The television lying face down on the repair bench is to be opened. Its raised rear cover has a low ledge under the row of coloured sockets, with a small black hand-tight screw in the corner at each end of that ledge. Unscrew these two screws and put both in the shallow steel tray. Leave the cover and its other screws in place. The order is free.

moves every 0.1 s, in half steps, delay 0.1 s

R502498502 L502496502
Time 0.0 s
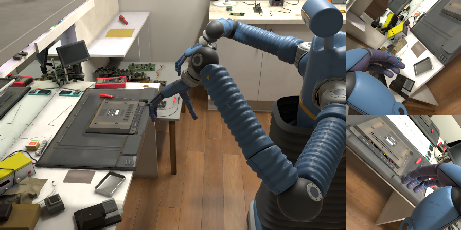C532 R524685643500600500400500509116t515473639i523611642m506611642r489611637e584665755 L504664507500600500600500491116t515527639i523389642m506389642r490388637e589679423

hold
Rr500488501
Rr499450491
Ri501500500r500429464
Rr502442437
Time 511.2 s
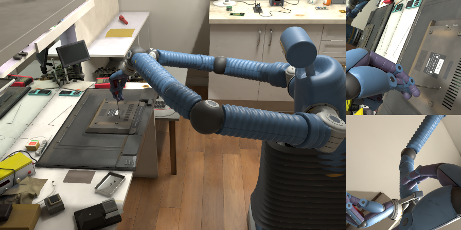C532 R456681639440485421579501439109t515482641i524606642m506606642r491531570e571722748 L439698605493599484587499451000t516448642i525460642m505452643r491464558e532660499

R494508487t499509502i500490500m500490500e487528480 Lt500502500i499500499
R494510489t500511500i500490500m500490500e487528480 Li499500499m500500499
R494508489t500511500i500490500m500490500e487526480 Lt500504501i499499500m500499500
R494510487t500508498i500490500m500489500e487526480 Lt499513502i500494500m500495500r500501502
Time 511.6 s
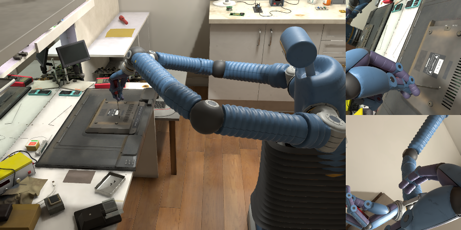C532 R455684637440485421579501439080t515498644i524592642m506592642r491531570e570727745 L440698605493599484587498451000t516447642i525459641m505451643r491464558e532660500

R494508489i500490500m500489500e487526478 Lt498523502i501489502m501490500r500504505
R494508489t500500499i500489500m500490500e487526478 Lt498533501i502488502m501486500r500504511
R494510489t500502497i500489500m500490500e487526478 Lt498542500i501488502m501481500r500502509
R494510489t500504499i500489500m500490500e487528478 Lt498549497i503484502m501482501r500501507
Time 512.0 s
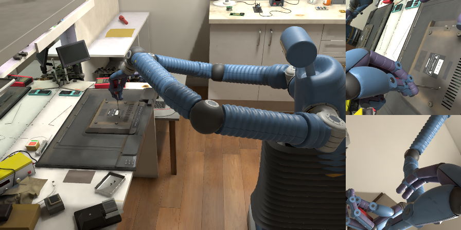C532 R453686635440485421579501439065t515499643i524578642m506578642r491531570e568731742 L439698606493599485587498451016t514473644i525449642m506436642r491468568e532660499

R494508489t500506501i500490500m500489500e487526478 Lt499517499i502485501m500490501r500501507
R494508489t500508501i500495500m500495500e488526476 Lt499506499i500486501m500494501r500500502
R494508487t500510501i500495500m500495500e488524476 Lt500504499i499487500m500493500r500500499
R496506489t500510501e489522478 Lt500507499i498489500m500492500
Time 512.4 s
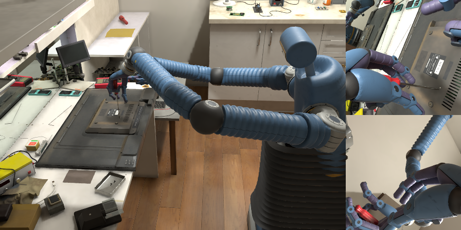C532 R452688633440485421579501439046t515508644i524568642m506569642r491531570e566736738 L439698606493599485587499451045t514488644i526430643m506424642r491469572e532660499

R497506491t500501500i500499500m500499500 Lt501511499i498489500m500490500r500500499
Rt500508501i499495499m500495499r500500499 Lt501512498i499489500m500490500
Rt500501500i500499500m500499500r500500501 Lt501512498i499489499m500490500
Rt500504500r500500501 Lt500511498i499489499m500490500
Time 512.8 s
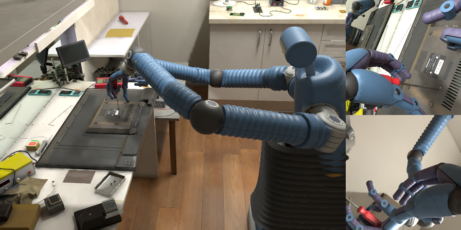C532 R451690632440485421579501439034t515515645i523564642m506564642r491531570e566737737 L439698606493599485587499451072t515501643i524415643m506411642r491469571e532660499

R502496498t500505500i500499499m500499499r500500499 Lt500511501i499490499m500490499
Rt501514501i499494498m500494498r500500496 Lt501505502i500490500m500490500
Rt500501500i500501501m500501501r501500500 Lt501508500i500490500m500490500
Rt500496499i500504501r500500502 Lt500513497i500490500m500489500
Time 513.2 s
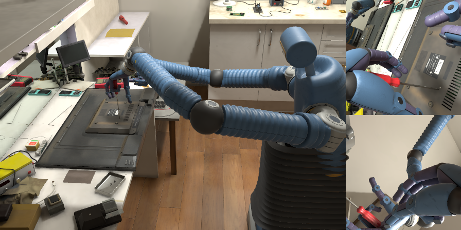C532 R451689632440485421579501439024t515523645i523562641m506562641r492531568e566737737 L439698606493599485587499451097t515511644i524401642m506398642r491469571e532660499

Rm500504501 Lt500514496i500490500m500491500
Lt500511496i500491500
hold
hold
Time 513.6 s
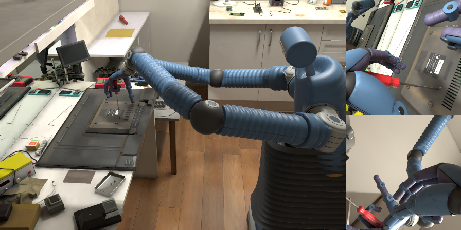C532 R451689632440485421579501439033t515518644i523566642m506566642r491531571e566737737 L439698606493599485587499451116t515526639i524390642m506389642r491469571e532660499

hold
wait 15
R484498475e476522460
R468500450e458538426
R460502435e449544406
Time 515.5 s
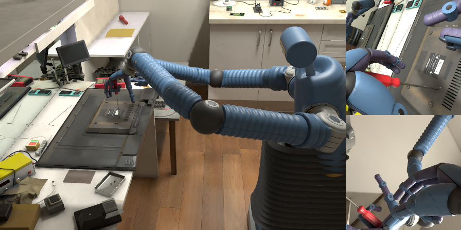C532 R449689629440485421579501439033t515518644i523566642m506566642r491531571e562740730 L440698606493599485587499451116t515527639i524389642m506389642r491469571e532660499

R460500439e453540405 L501508494
R461498441e455534403
R463500443e461520415 L503508496
R473500457
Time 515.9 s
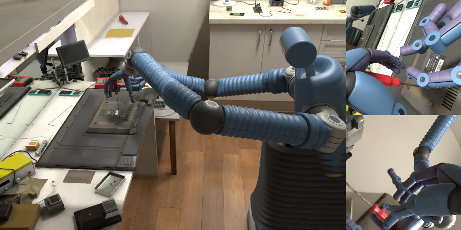C532 R441690617440485421580501439033t515518644i523566642m506566642r491531571e553747712 L439698605493599485587499451116t515527639i524389642m506389642r491469571e532660499

R484498475
R490496486
R490496486 L500508498
R490496486
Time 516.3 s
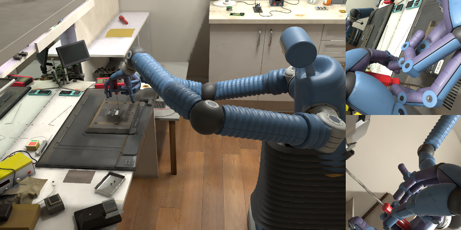C532 R437690611440485421580501439033t515518644i523566642m506566642r491531571e551746707 L440698605493599485587499451116t515527639i524389642m506389642r491469571e532660499

R492496487
R496496489
L503508496
hold
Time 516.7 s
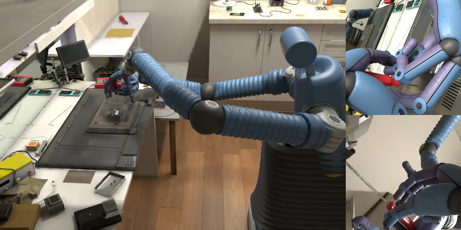C532 R435690609440485421579501439033t515518644i523566642m506566642r491531571e550745705 L439698605493599485587499451116t515527639i524389642m506389642r491469571e532660499

hold
hold
L500508498
hold
R502498502
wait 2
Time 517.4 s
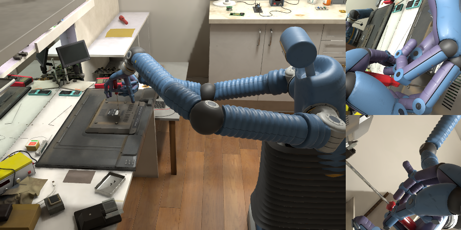C532 R435690609440485421579501439033t515518644i523566642m506566642r491531571e550745706 L439698605493599485587499451116t515527639i524389642m506389642r491469571e532660499

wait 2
Rt500502500i500499500m500498500
Rt500505500i500496500m500495500
Rt500505500i500492500m500492500
Rt500505500i500490500m500495500
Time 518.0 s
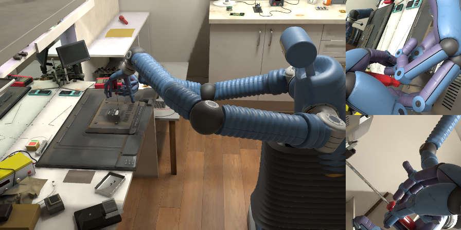C532 R435690609440485421579501439024t515522644i523562642m506561642r491531571e550745706 L439698605493599485587499451116t515527639i524389642m506389642r491469571e532660499

Rt500505500i500496500m500495500
Rt500501500i500501500m500499500
Rt500512500i499496498m500495497r500500498
Rt501524499i499490496m500490495r500500496
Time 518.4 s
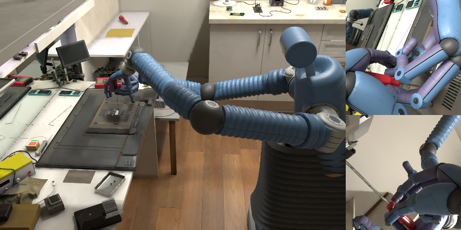C532 R435690609440485421579501439018t515525644i523558642m506558642r491531570e550745706 L439698605493599485587499451116t515527639i524389642m506389642r491469571e532660499

Rt502529497i498488495m499487494
Rt502526497r500500496
R502496498r500501496
Rt502523498i499489496
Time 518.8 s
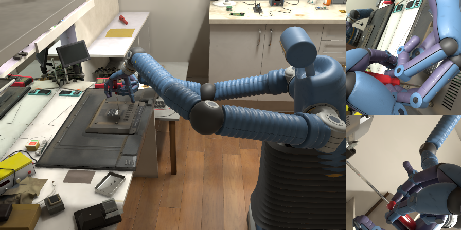C532 R435691609440485421579501439015t514528644i523557641m506558642r491532565e550745706 L439698605492599485587499451116t515527639i524389642m506389642r491469571e532660499

Rt502521499i499490497m500489495r500501497
Rt502519499i499491497m500489496r500501497
Rt502518499i498492497m500490496r500501497
Rr500501497
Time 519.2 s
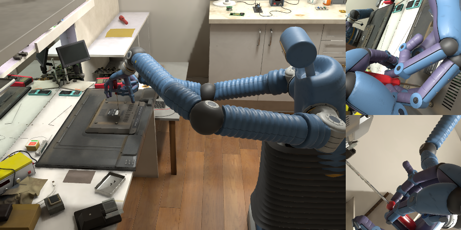C532 R435690609440485421579501439015t515527645i524556642m506558642r491533561e550745706 L439698605493599485587499451116t515527639i524389642m506389642r491469571e532660499

Rt502517499r500501498
Ri499493497m499491496r500502498
hold
Rt502516499
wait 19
L502498498
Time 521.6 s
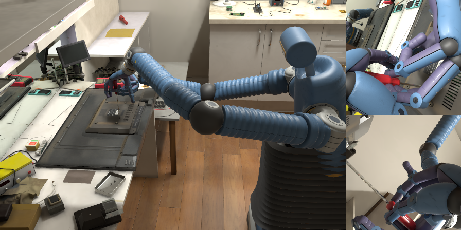C532 R435690609440485421579501439015t515527644i523556642m506557642r491536558e550745706 L439698605493599485587499451116t515527639i524389642m506389642r491469571e532660499

L502488498
L502472498
L502454498
L504434499e503476521
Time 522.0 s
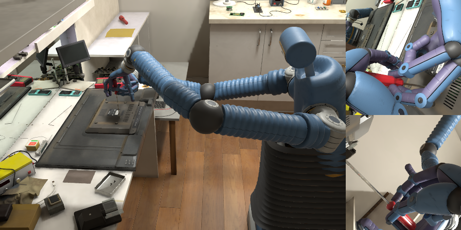C532 R435690609440485421579501439015t515527644i523557642m506557642r491536558e550745706 L439693605494599484587498451116t515527639i524389642m506389642r491469571e533658500

L504420499e506468523
L502404498e505468529
Rt501515500i499493498 L502400498e505472531
L508406491e506470525
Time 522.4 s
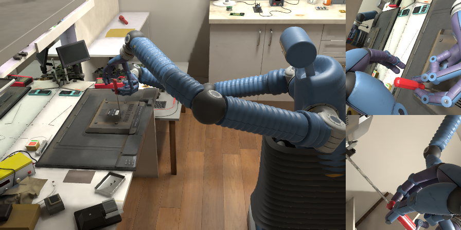C532 R435690609440485421579501439015t516527644i523557642m506557642r491536558e550745706 L440675605494599484587498451116t515527639i524389642m506389642r491469571e535650504

Rm500492496 L515414482e511472510
Rt500517499i498492497m500491496 L527438462e513484480
Rt500519498i498491496 L537460445e516494454
Rt500520498i498490496m500490495 L548478431e519502432
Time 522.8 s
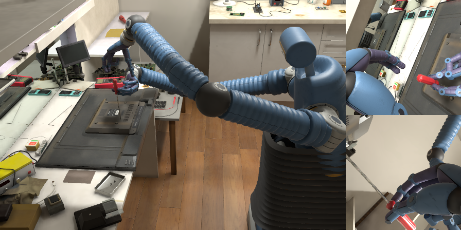C532 R435690609440485421579501439015t515528645i523557642m506557642r491536558e550745706 L444662598494599484587498451116t515527639i524389642m506389642r491469571e539645499

L555486424e523506421
Rt501519499i499491497 L558492420e526512417
L558492420e527514421
Rt501517499i499492497m499491496 L556494422e531514424
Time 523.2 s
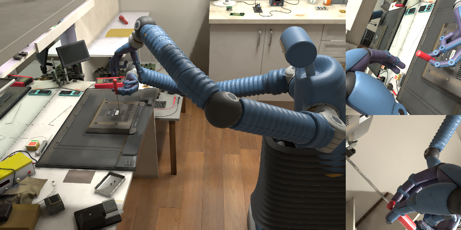C532 R435690609440485421579501439015t515528645i523557642m507557642r491536558e550745706 L456661582493599484587498451116t515527639i524389642m506389642r491469571e546645481

L556494422e533516424
L558492422e534516427
L555490426e533516435
Rt501516499 L534494453
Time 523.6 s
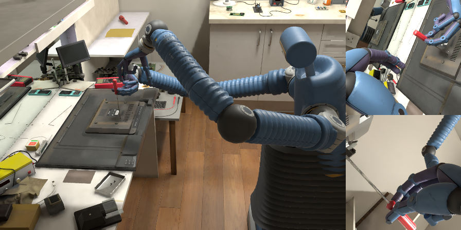C532 R435690609440485421579501439015t515528645i523557642m506557642r491536558e550745706 L467660566493599484587498451116t515527639i524389642m506389642r491469571e555647465

L513498484
hold
R501496504t501515499
L504496503
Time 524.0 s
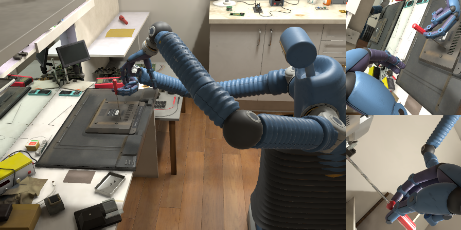C532 R435690609440485421579501439015t515527645i523557642m506557642r491536558e550745706 L469660564494599484587498451116t515527639i524389642m506389642r491469571e556648463

Rm500492496
R502496500
L503496507
hold
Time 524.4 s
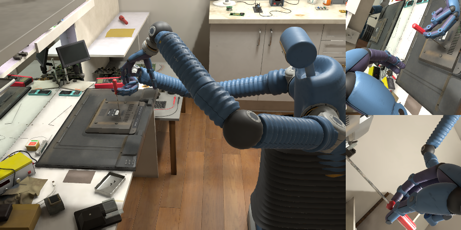C532 R435690609440485421579501439015t515527644i523557642m506557642r491536558e550745705 L469660564494599484587498451116t515527639i524389642m506389642r491469571e556648463

hold
hold
L502496502
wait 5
Rt500515500i499493498
R504494501
R504474503
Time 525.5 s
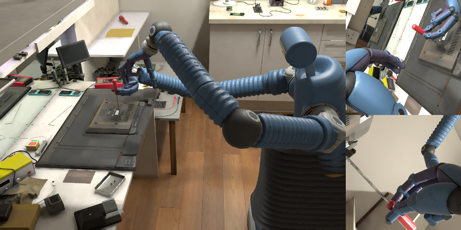C532 R435690609440485421579501439015t515527645i523557642m506557642r491536558e550745706 L469660565494599484587498451116t515527639i524389642m506389642r491469571e555648463

R505454505t500517498i499492496m500491496e490476498
R505448509t500520498i499490496m500490496e489470502
R504458515500502498500t501521498
R502472523504508487500t501520499i498491497
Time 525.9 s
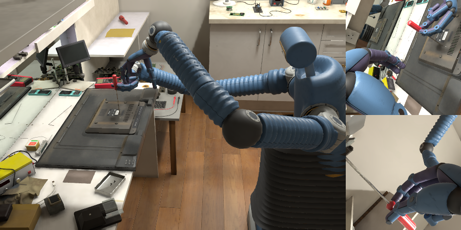C532 R435683610440486422579501439015t515527644i524557642m507558642r491536558e548740707 L469660564494599484587498451116t515527639i524389642m506389642r491469571e555648463

R501482533508514475500t501517499i498492497m499490495
R499490540510518467500t501516499m499491495
R499496544510520467500t501514499i499493497m499491496e517462554
R498502546510520467500m500492496 L504496503
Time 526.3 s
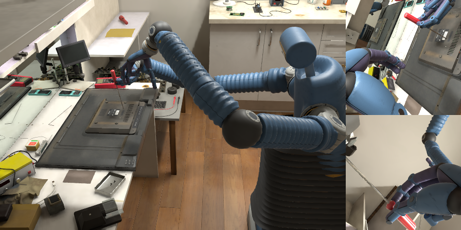C532 R434681617431502428572491431015t515527644i523557642m506558642r491536558e551734717 L469660565494599484587498451116t515527639i524389642m506389642r491469571e555648463

R496500548511520467500
R495504544512520465500
R495502544512520465500
R495502544510520467500i499494498 L502496500
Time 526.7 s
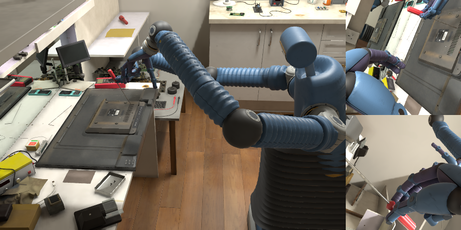C532 R432684627424525440557481420015t515527644i524557642m507558642r491536558e555724727 L469660565494599484587498451116t515527639i524389642m506389642r491469571e555647463

R495500544510520467500e510444528
R495502544511518467500t502514500m499492497
R493500543511518467500
R493504543512520465500
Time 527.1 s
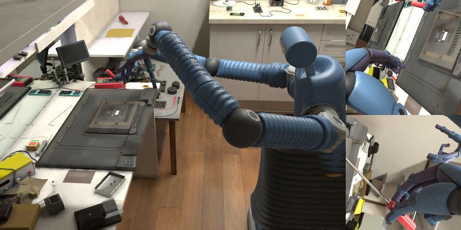C532 R431686637425547453541476412015t515527645i524557642m507558642r491536558e557712733 L469659565494599484587498451116t515527639i524389642m506389642r491469571e555647463

R491504543512520465500
R491500543511520467500t500515499i498492497m500492496
R491502541511520467500t500516499e497448495
R493502541511520467500
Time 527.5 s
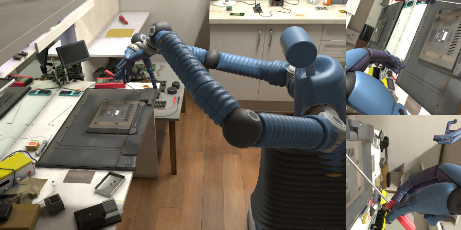C532 R429689647434567468522476405015t515527645i523557642m507557642r491536558e557700734 L469660565494599484587498451116t515527639i524389642m506389642r491469571e555647463

R491502543510520465500t501516499i499492497
R489502543510520465500
R489502543511520467500
R489504543511520467500
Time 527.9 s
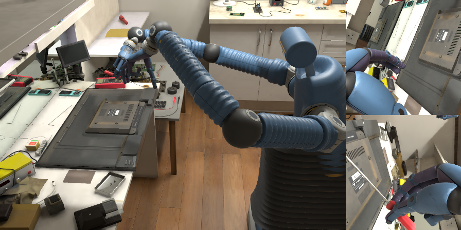C532 R427691656449584482502480402015t515527645i523557642m507558642r491536558e556691731 L469660565494599484587498451116t515527639i524389642m506389642r491469571e555648463

R489504543511520467500
R489504543511520467500e477458456
R489506541511520467500
R487510540511520467500
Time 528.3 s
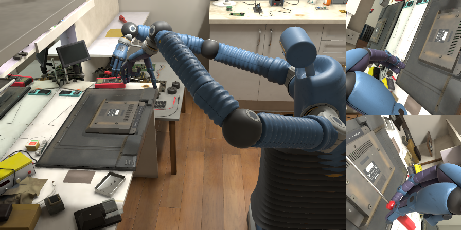C532 R425694666469595495484490402015t515527645i523557642m507558642r491536558e552682724 L469660565494599484587498451116t515527639i524389642m506389642r491469571e555648463

R484520534511518469500
R481534527508512479500
R479548519
R477560514t501515499i499493497m499492496
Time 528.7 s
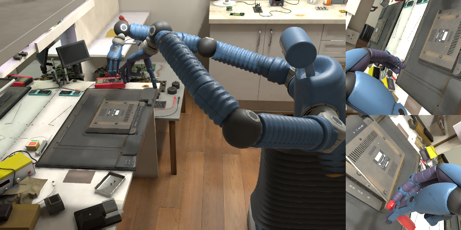C532 R422700673487599503473499404015t515527645i523557642m507558642r491536558e547681715 L469660565494599484587498451116t515527639i524389642m506389642r491469571e555648463

R478566511e480532472
R478564509e479530468
R478560509e480528464
R481556505
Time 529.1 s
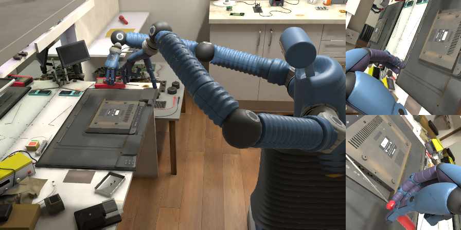C532 R417714675487599503473499404015t515527644i523557642m506557642r491536558e545686711 L469660565494599484587498451116t515527639i524389642m506389642r491469571e556647463

R483552503t501514500i499493498
R487548504
R489538504
R495522503t501515499
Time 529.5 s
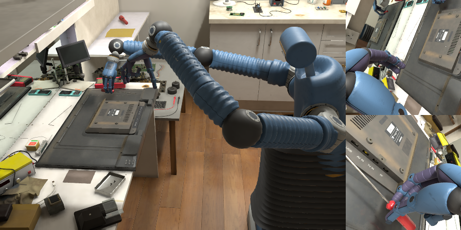C532 R413725676487599503473500404015t515527645i523557642m506557642r491536558e543691708 L469660565494599484587498451116t515527639i524389642m506389642r491469571e555648463

Rt501517499i499492497m500491496
hold
hold
hold
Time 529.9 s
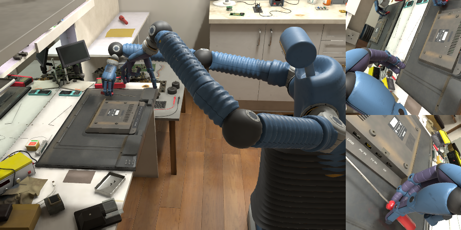C532 R412727676486599503473500404015t515527645i524557642m507557642r491536558e542692707 L469660565494599484587498451116t515527639i524389642m506389642r491469571e555647463

hold
hold
hold
hold
Rt501516499
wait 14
Rt502515499i498493497m499492496
hold
hold
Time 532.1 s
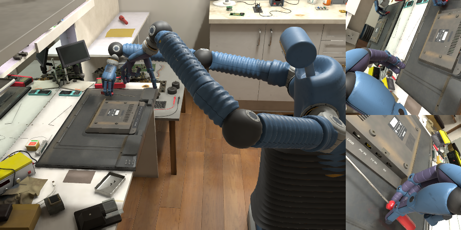C532 R412727676486599503473500404015t516527645i523557642m506557642r491536558e542692707 L469660565494599484587498451116t515527639i524389642m506389642r491469571e555648463

hold
hold
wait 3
R504508501
R504518501
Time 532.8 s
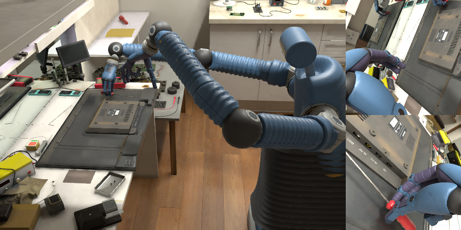C532 R412728676486599503473500404015t516527645i523557642m506557642r491536558e542692708 L469660565494599484587498451116t515527639i524389642m506389642r491469571e555647463

R502520500
R502512500
R504506499t500515499
R504504501
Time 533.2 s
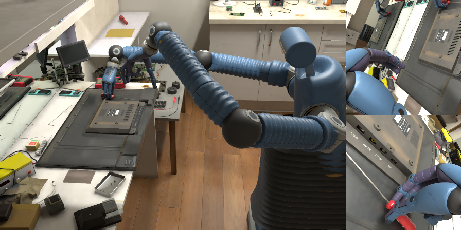C532 R412732676486599503473500404015t516527644i523557642m506557642r491536558e543695708 L469660565494599484587498451116t515527639i524389642m506389642r491469571e555648463

R504502501
hold
hold
Rt500514500i499493498m500493497
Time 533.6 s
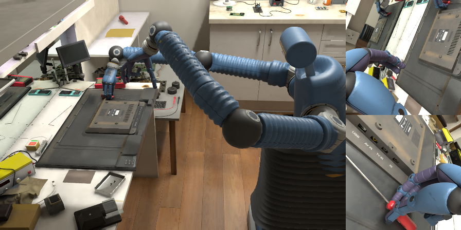C532 R412733676486599503473500404015t515527644i523557642m506557642r491536558e543695708 L469660565494599484587498451116t515527639i524389642m506389642r491469571e555648463

hold
hold
Rt500515499
Rt501517499i499492497m499492496
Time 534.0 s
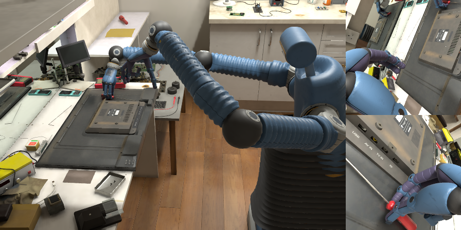C532 R412733676486599503473500404015t515527645i523557642m506557642r491536558e543695708 L469660565494599484587498451116t515527639i524389642m506389642r491469571e555648463

hold
hold
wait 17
Rt500511499i499495498m500495498
Rt500503500i500499500m500499500
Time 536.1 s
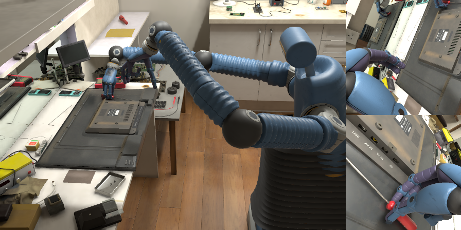C532 R412733676486599503473500404015t515527645i523557642m506557642r491536558e543695708 L469660565494599484587498451116t515527639i524389642m506389642r491469571e555648463

Rt500499500i500501500m500501500
hold
Rt500500501i500501500m500501500
Rt500499500i500501500m500501500
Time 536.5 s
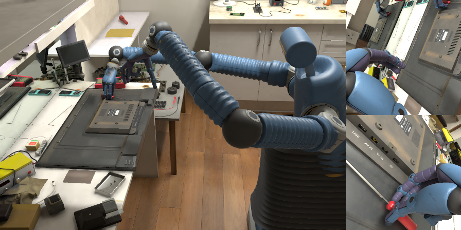C532 R412733676486599503473500404019t515525645i523558642m506559642r491536558e543695708 L469660565494599484587498451116t515527639i524389642m506389642r491469571e555648463

Rt500497500i500504500m500504500
Rt500491500i500509500m500507500r500498505 L505496497
Rt500487500i500512500m500508500r500498506 L508496477
R504494499t500487499i500511500r500498507 L514496454
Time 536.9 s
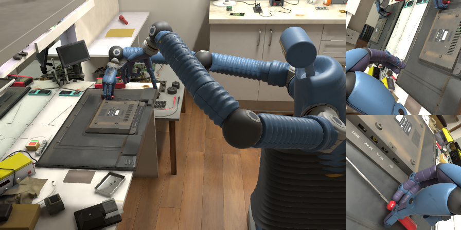C532 R412733676486599503473500404035t515517645i523567642m506566642r491534562e543695708 L469660563494599484587498451116t515527639i524389642m506389642r491469571e556648462

R507484497t500491499i501507500r500498507 L516496440e521518461
R511474498i501500500r500498506 L518496438e525516460
R512466498t500502500i500497500 L518496440e522516463
R514466500t500505500i500496500 L518496442e522518463
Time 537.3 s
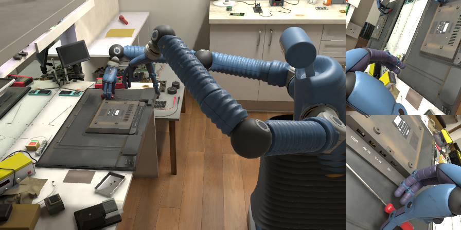C532 R413729676486599504473500404046t515509644i524571642m506568642r491531570e543694710 L472660550494599484587498451116t515527639i524389642m506389642r491469571e562651453

R516456499 L516496442
R521448497 L516496442
R523444494e505476505 L516498442
R525442496 L518496442
